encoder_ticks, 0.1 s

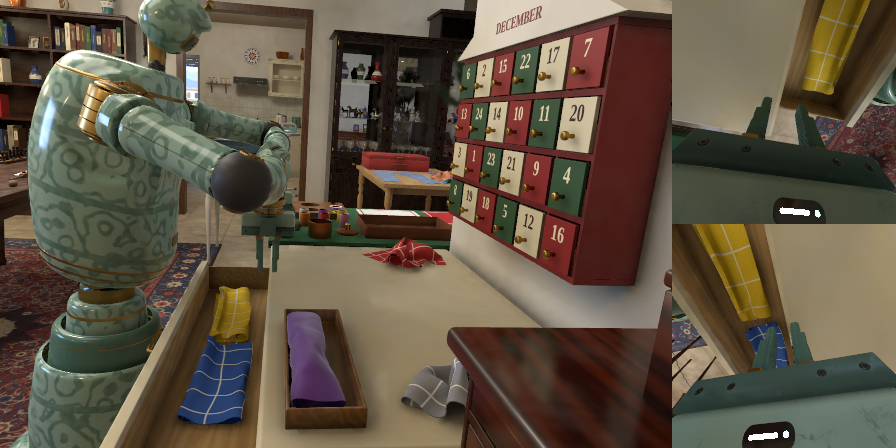R joints 85 42 -90 130 105 -109 33, 398 -142 794, 1 -1 -100, 100 1 1, 20. L joints 95 35 -100 127 105 -98 34, 399 112 798, 0 -1 -100, -100 -1 0, 34. Torso joints 224. Base. Camera 412 -1162 1118, 12 97 -21, 99 -11 6
3010,2522,1022,3523,3241,810,2420,20,3129,2451,909,3495,3240,928,2435,34,224,0,0,2048

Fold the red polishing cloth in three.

3010,2523,1023,3523,3241,810,2419,20,3156,2447,929,3433,3288,926,2405,34,224,0,0,2048
